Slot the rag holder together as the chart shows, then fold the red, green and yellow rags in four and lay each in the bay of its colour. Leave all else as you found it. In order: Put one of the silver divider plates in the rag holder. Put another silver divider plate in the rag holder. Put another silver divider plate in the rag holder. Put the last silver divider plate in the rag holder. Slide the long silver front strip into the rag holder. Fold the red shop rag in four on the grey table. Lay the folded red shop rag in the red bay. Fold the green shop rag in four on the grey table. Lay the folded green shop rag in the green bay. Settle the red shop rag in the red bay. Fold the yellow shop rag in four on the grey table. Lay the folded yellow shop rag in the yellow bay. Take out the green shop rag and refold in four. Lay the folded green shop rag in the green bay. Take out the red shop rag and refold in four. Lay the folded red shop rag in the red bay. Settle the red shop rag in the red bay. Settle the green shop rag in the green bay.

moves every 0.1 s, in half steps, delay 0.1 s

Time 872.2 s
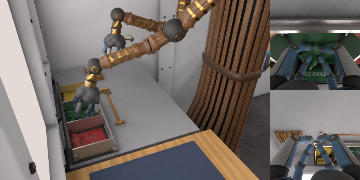C533 R465654576484598493460487409030t500475679i525500679m500525679r475500679e573613610 L431689489470595488587523457035t500527678i529499679m500472679r472500679e549586514

L510506500t500497501i495501500m500507499r506500499
L510506500t500497501i495501500m500506500r505500500
L508506502t500498501m500505500r504500500
L509506503t500498501i496501500m500505500r504500500
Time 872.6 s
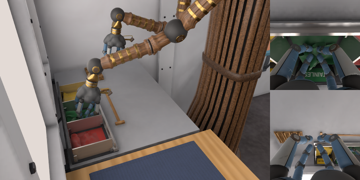C533 R465654576484598493460487409030t500475679i525500679m500525679r475500679e573613610 L432689489470595489587523457022t500520678i523499679m500479679r478500679e550587514

L511506502t500498501i495501500m500506499r505500500
L511506502t500498501m500506499r505500500
L511506502t500498501i495502500m500506500r505500500
L511508502t500497501i494503500m500505500r505500500
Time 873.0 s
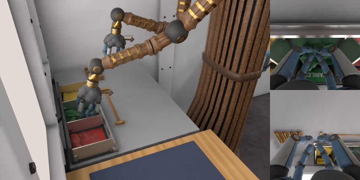C533 R465654576484598493460487409030t500475679i525500679m500525679r475500679e573613610 L433690489469595489587523457011t500516678i519498679m500485679r483500679e552588515

Lt500498501i495502500m500505500r505500500
L507506500t500498502i495503500m500506500r506500500
L507506500500500500500t500497501i494503499m500507499r507500499
Lt500500501i498503499m500509500r508500498
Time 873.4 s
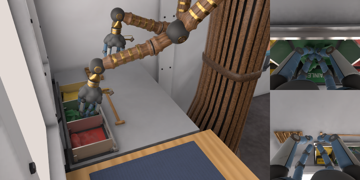C533 R465654577484598493460487409030t500475679i525500679m500525679r475500679e573613610 L434690490469594489587523457005t500512679i515497680m500488681r486500681e553589515

Lt500502500r510500500
Lm500504497r510500500
Lt500498499i496503498m499506496r511499497
Lt500494498i491502496m498512494r510499492
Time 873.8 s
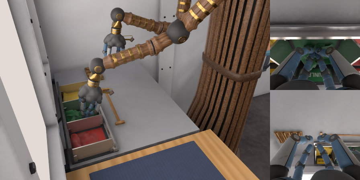C533 R465654577484598493460487409030t500475679i525500679m500525679r475500679e573613610 L434689490469594488587523457005t500514679i516498680m502489683r490501684e553589515

Lt500491496i486502493m498519491r514499488
L506506498t500488493i480502489m497525486r520499484
L506498498t500487492i479502488m498526485r520500485
L505488497
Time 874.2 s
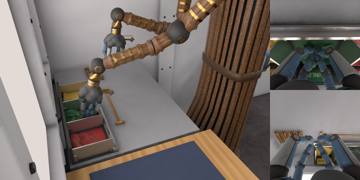C533 R465654577484598493460487409030t500475679i525500679m500525679r475500679e573613610 L434689490469594488587523457002t500512679i514497679m502491682r493499680e553589516

L501472497
L499454498r520500487
L496442498e497494517
L495438496
